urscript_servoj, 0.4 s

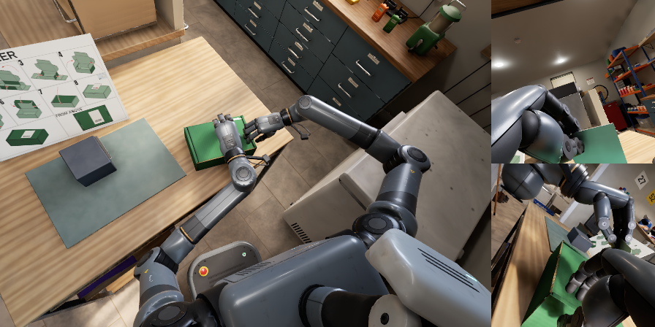R joints 44 73 -52 99 136 -51 -75, 533 -175 880, 4 35 -93, 10 93 36, 30, tips 17 24 124, 26 70 125, 6 70 125, -15 70 121. L joints 24 13 -57 101 -56 -68 94, 574 -63 980, 78 -16 -60, -62 -23 -75, 0, tips 17 -39 123, 24 -54 124, 6 -51 125, -13 -48 121. Torso joints 630. Base. Camera 172 162 1645, 32 -32 -89, -35 -91 20
servoj([0.7642, 1.2728, -0.9139, 1.7322, 2.3696, -0.8985, -1.3091]) # right
rq_move(176) # right
set_thumb([0.017, 0.024, 0.124]) # right
set_index([0.026, 0.070, 0.125]) # right
set_middle([0.006, 0.070, 0.125]) # right
set_ring([-0.015, 0.070, 0.121]) # right
servoj([0.4182, 0.2281, -0.9944, 1.7591, -0.9814, -1.1857, 1.6401]) # left
rq_move(255) # left
set_thumb([0.017, -0.039, 0.123]) # left
set_index([0.024, -0.054, 0.124]) # left
set_middle([0.006, -0.051, 0.125]) # left
set_ring([-0.013, -0.048, 0.121]) # left
set_torso([0.630])
set_base([0.000, 0.000, 0.0000])

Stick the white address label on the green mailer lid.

servoj([0.7673, 1.2671, -0.9227, 1.7263, 2.3605, -0.9011, -1.3027]) # right
set_ring([-0.015, 0.071, 0.121]) # right
servoj([0.3715, 0.2621, -1.0000, 1.7347, -1.0347, -1.1230, 1.7797]) # left
set_thumb([0.018, -0.046, 0.121]) # left
set_index([0.024, -0.051, 0.123]) # left
set_middle([0.006, -0.049, 0.124]) # left
set_base([0.000, 0.000, 0.0001])
